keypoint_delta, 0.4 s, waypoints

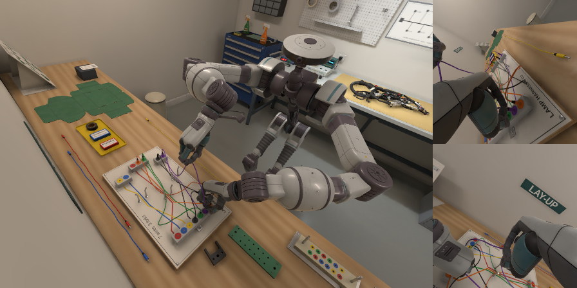R -32 519 473, -10 99 -10, -68 -14 -72, 0, tips 25 56 133, 28 72 135, 9 56 79. L 32 701 395, -33 91 -27, 73 6 -68, 0, tips 23 -49 134, 27 -67 137, 9 -54 80. Base. Camera 777, 7 67 74, 99 -11 0

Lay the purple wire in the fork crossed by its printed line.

R500500500t503520486i503481488m500500500 L501514499503501497496500503t504477485i505523484m500499499 B500500500
